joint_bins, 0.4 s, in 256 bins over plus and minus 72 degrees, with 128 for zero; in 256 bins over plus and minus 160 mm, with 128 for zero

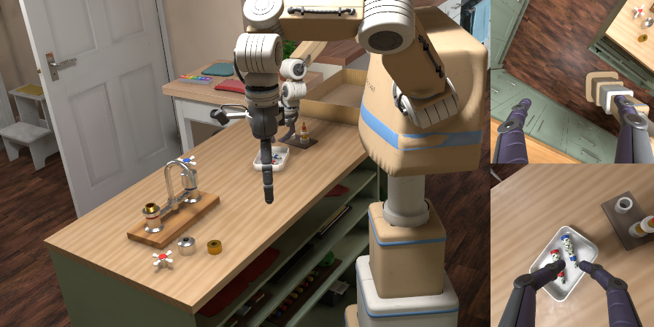R joints 77 73 -116 102 -45 -36 -86, 339 -548 90, 28 -33 -90, -92 -36 -15, 20, tips 0 -19 146, 0 18 147. L joints -23 146 23 82 -84 50 -162, 366 456 483, 2 0 -100, 0 -100 0, 126, tips 0 75 146, 0 -74 147. Torso joints 668. Base. Camera 343 1444 1015, 6 -89 -45, -99 -1 -10

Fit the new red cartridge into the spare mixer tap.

132 146 138 105 115 171 149 41 128 128 128 128 128 128 128 128 128 128 128 128 128 255 128 128 128 128 128 128 128 128 128 128
